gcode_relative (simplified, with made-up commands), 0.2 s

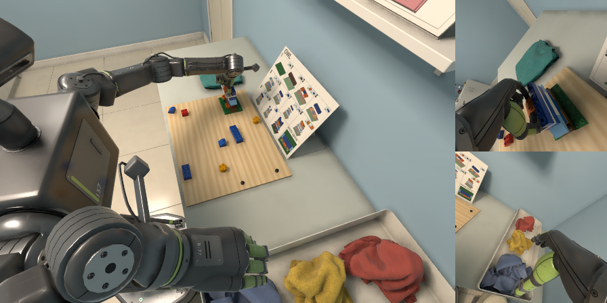R 369 -263 414, 0 0 -100, 100 0 0, 96, tips 15 -12 123, 21 106 124, 4 106 125, -13 107 122, -28 104 102. L 495 545 105, -15 -3 -99, 11 -99 1, 16, tips 17 -25 106, 18 -67 107, 6 -45 63, -10 -43 56, -22 -42 50. Base. Camera 377 -349 820, 7 59 -80, 99 -16 -3

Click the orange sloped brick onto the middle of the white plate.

T1 G91 G1 X-0.5 Y-0.5 Z0.0
T2 G91 G1 X0.4 Y0.6 Z4.6 A0.0 B0.0 C0.0 S0.4
